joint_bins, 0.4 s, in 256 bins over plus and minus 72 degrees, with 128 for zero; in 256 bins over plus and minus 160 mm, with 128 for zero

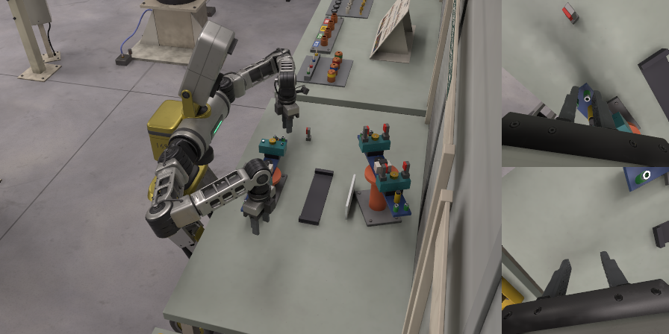R joints 116 73 -95 111 -75 106 -127, 370 -340 1022, 0 0 -100, 23 97 0, 50. L joints 94 59 -72 131 -74 104 -66, 310 203 987, 0 -1 -100, 63 -77 0, 24. Torso joints 348. Base. Camera 743 -1414 2206, -26 72 -64, 95 30 -5

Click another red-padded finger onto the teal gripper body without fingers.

128 128 128 128 128 128 128 116 117 148 123 116 112 123 51 87 128 128 128 128
